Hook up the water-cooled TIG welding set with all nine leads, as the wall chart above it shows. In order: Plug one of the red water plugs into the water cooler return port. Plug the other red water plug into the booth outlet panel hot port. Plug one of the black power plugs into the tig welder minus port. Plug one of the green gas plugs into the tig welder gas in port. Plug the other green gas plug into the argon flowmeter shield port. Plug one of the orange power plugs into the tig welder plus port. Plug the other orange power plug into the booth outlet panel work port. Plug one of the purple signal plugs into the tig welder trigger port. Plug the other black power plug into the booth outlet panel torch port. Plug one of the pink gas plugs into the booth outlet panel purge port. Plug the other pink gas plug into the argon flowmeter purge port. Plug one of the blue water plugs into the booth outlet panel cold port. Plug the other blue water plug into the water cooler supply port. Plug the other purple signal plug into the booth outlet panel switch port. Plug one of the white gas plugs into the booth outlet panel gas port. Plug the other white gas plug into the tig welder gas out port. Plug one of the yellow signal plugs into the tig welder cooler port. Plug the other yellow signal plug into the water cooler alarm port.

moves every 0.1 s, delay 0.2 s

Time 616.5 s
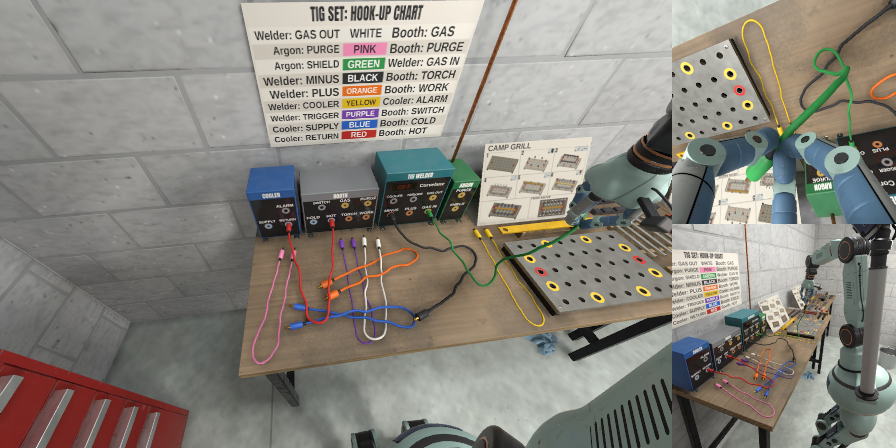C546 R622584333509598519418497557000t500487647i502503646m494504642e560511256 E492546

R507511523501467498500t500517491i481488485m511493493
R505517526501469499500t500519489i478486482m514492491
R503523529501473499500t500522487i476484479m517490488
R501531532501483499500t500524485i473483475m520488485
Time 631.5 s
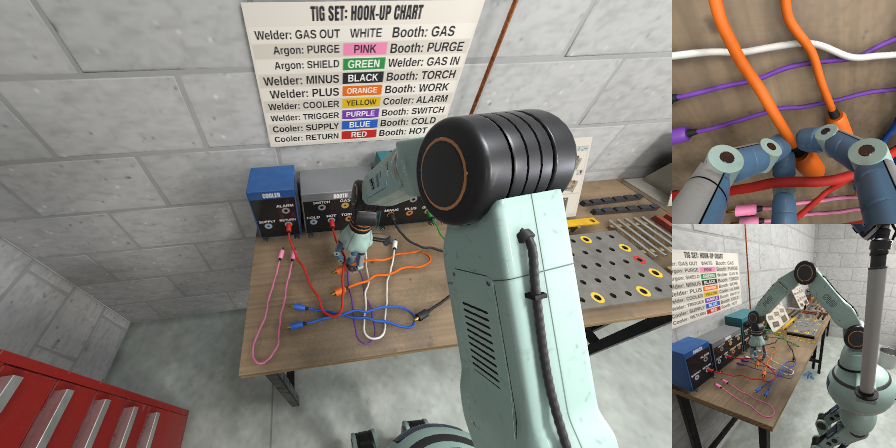C546 R515651356484598494442485420002t500498646i514511646m493504643e540533297 E492546

R530453502500515500500
R531458500500520500500
R530463499500528500500
R531466497500533500500
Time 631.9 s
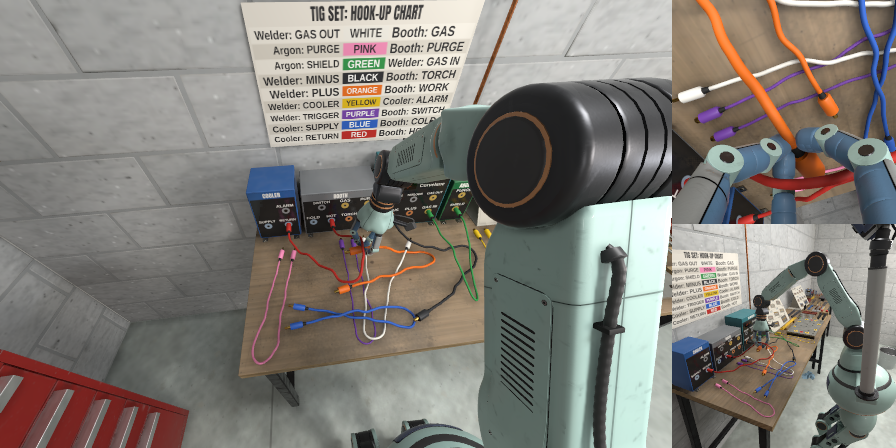C546 R527632357482598498424485437002t500498646i514511646m493504643e547523286 E492546

R533466495500535500500
R536467495500535500500
R538469495501534500500
R539473496501534500500t500523483
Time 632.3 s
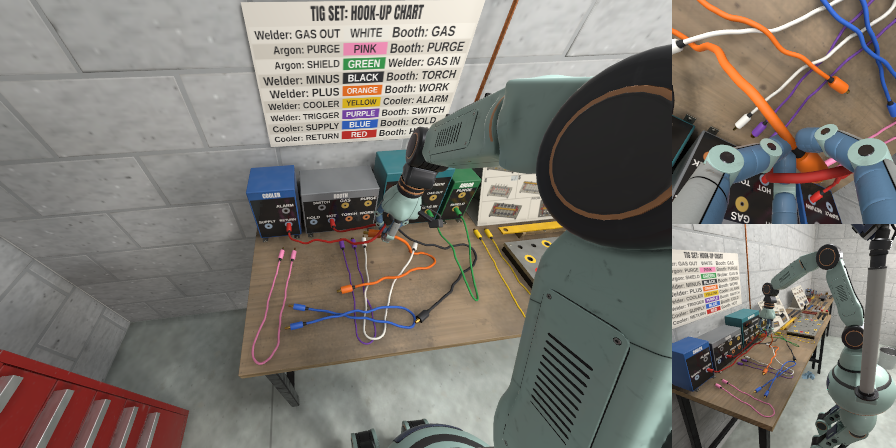C546 R540618356483598507403485482003t500499645i514511645m492506643e552517274 E492546

R542474495502535501500
R549480498503536501500m529477476
R551493505503536502500
R541516518501533501500
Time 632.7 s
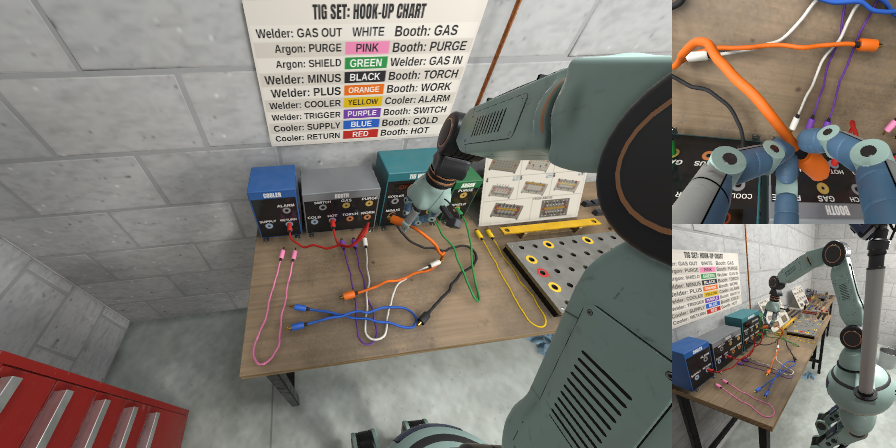C546 R557610356488598516407484532004t500501645i514512645m493507644e554514268 E492546

R534531525500532500500
R528541526500527500500
R521546526500519500500
R513548528501511500500
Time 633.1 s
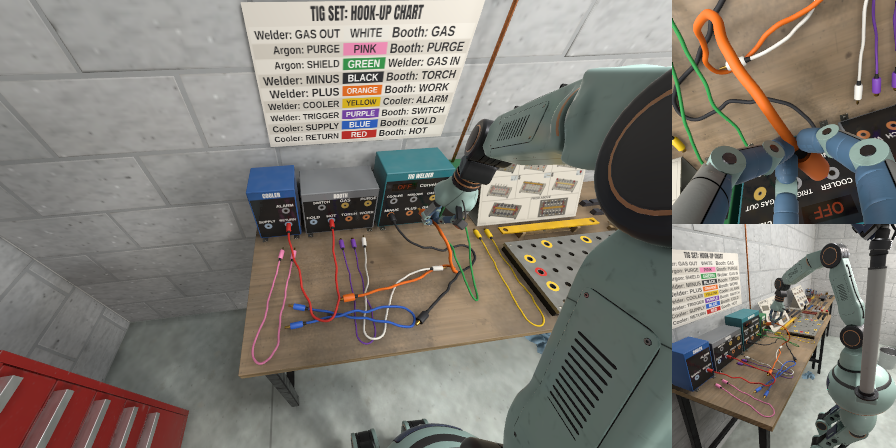C546 R573621365495598520431482570003t500501645i514512645m493507644e559519278 E492546

R506549529
R501550530
R498549530
R496541529
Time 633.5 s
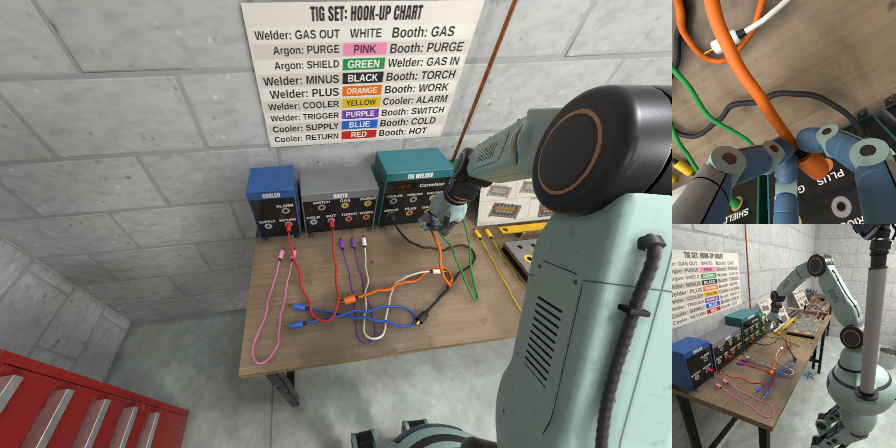C546 R577643379497598521439482577003t500501645i514512645m493507644e563530295 E492546

R496532527
R496520522
R496512515
R497506508
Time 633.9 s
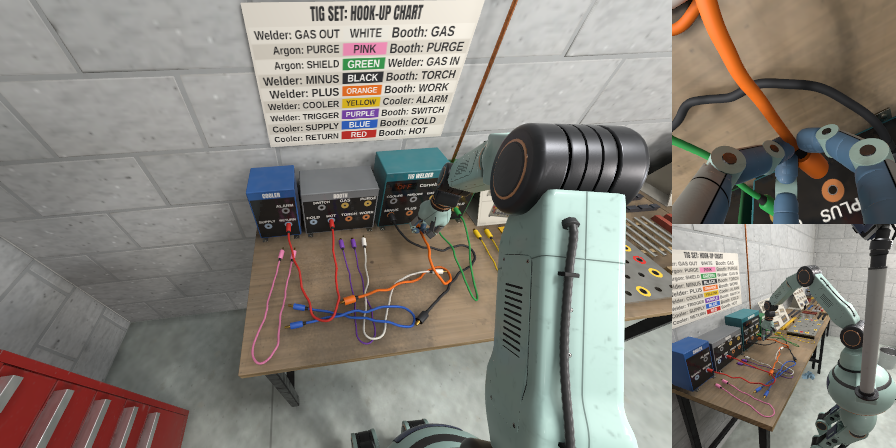C546 R576655389497598521439482577003t500501645i514512645m492507644e564542307 E492546

hold
hold
hold
R500497504505504501500
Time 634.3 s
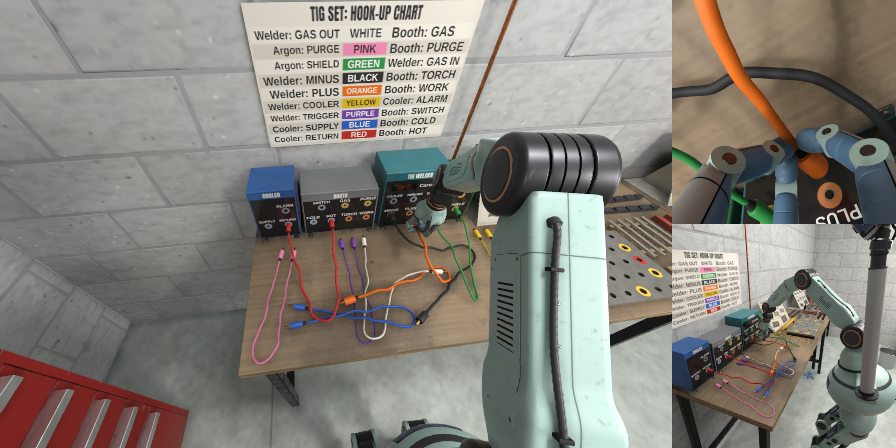C546 R576655391497598521438482577003t500501644i514512645m492507644e564544308 E492546

R499495507509507501500
R499496506507505501500
R499498504
R500499504
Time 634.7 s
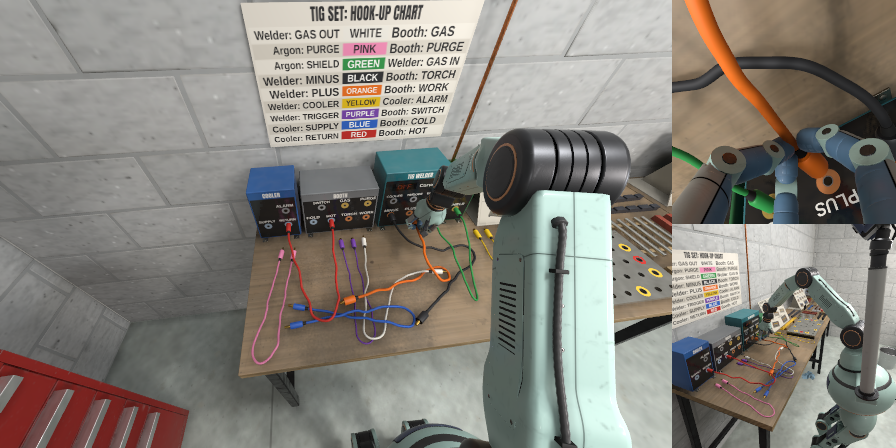C546 R575654393498596529444474579003t500501644i514512645m492507644e564542307 E492546

R499500505500500500500
R499500505
R499500505
R500500506
